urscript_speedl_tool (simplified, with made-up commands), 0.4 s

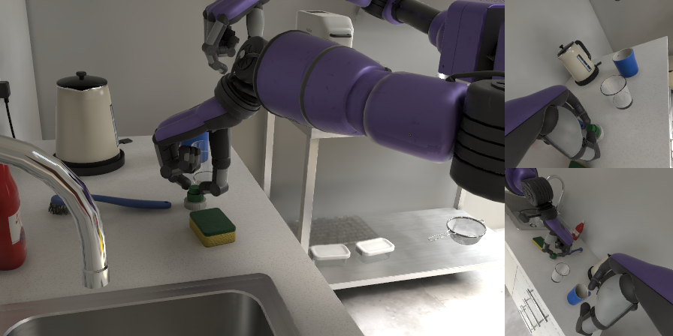R -39 256 1302, -3 100 -2, -81 -3 -58, 23, tips 29 47 196, 29 117 198, 11 76 129, -17 70 116, -37 68 104. L -107 454 976, -3 100 1, 91 3 -41, 8, tips 30 -58 195, 30 -107 197, 11 -78 113, -18 -74 100, -38 -72 91. Camera 491, 2 38 93, 100 -4 0

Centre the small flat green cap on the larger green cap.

right: speedl(in_tool([0.000, 0.000, 0.000, 0.00, 0.00, 0.00]), a=5)
right: rq_move(220)
right: set_thumb([0.000, 0.000, 0.000])
right: set_index([0.000, 0.000, 0.000])
right: set_middle([0.000, 0.000, 0.000])
right: set_ring([0.000, 0.000, 0.000])
right: set_little([0.000, 0.000, 0.000])
left: speedl(in_tool([0.000, 0.000, 0.000, 0.00, 0.00, 0.00]), a=5)
left: rq_move(243)
left: set_thumb([-0.001, 0.009, 0.002])
left: set_index([-0.001, -0.002, 0.002])
left: set_middle([0.000, 0.000, 0.000])
left: set_ring([0.000, 0.000, 0.000])
left: set_little([0.000, 0.000, 0.000])
